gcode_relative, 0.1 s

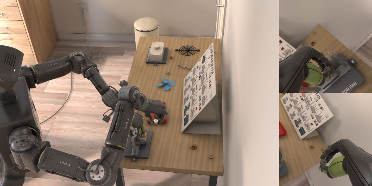R 553 -233 1149, 0 0 -100, 100 8 0, 11, tips 14 35 125, 24 61 125, 6 61 125, -10 43 56, -22 42 51. L 496 -103 953, -1 0 -100, -77 64 1, 10, tips 18 -35 124, 23 -59 125, 5 -60 125, -10 -40 61, -21 -40 55. Base. Camera 193 -1201 2193, 23 72 -65, 93 -35 -7

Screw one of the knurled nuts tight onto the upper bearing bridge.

T1 G91 G1 X0.0 Y0.0 Z0.0 A0.0 B0.0 C0.0 S0.0
T2 G91 G1 X0.0 Y0.3 Z0.0 A-0.1 B-0.1 C-7.8 S0.0
T2 M100 (thumb) -1.6 0.0 -0.6
T2 M100 (index) 0.2 0.7 -1.1
T2 M100 (middle) 1.0 -1.2 0.0
